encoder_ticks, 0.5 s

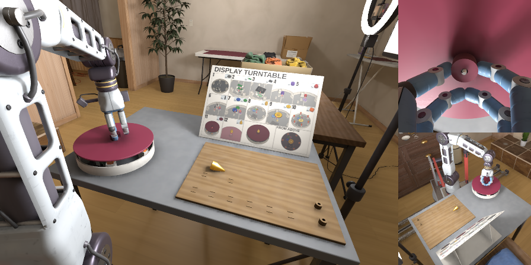R joints -40 -6 113 -6 71 -16, 596 224 840, 8 -6 -100, 54 84 -1, 27, tips 19 -21 146, 18 22 146, -18 6 141, -18 -6 141. Torso joints 62. Base. Camera 246 -306 1168, 75 47 -48, 55 -83 5
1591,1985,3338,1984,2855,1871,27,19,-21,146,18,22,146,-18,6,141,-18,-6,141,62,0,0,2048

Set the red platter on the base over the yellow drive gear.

1591,1986,3346,1984,2845,1872,30,19,-23,146,18,23,146,-18,8,142,-18,-8,142,62,0,0,2048
